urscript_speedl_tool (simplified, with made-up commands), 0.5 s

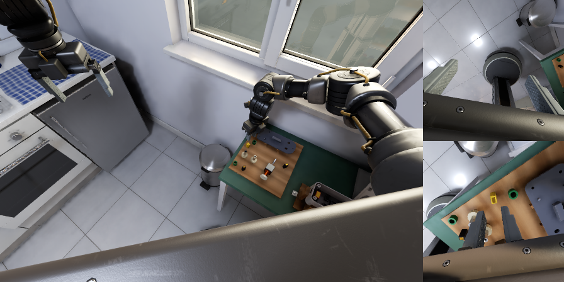R 191 690 481, 0 100 0, 81 0 59, 26. L -334 318 358, 0 100 0, 98 0 18, 110. Base. Camera 799, 0 84 55, 100 0 0

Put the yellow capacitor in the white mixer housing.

right: speedl(in_tool([0.003, 0.001, 0.032, 0.01, -0.01, -0.01]), a=5)
right: rq_move(195)
left: speedl(in_tool([0.000, 0.000, 0.000, 0.00, 0.00, 0.00]), a=5)
left: rq_move(0)
set_base([0.000, 0.000, 0.000])
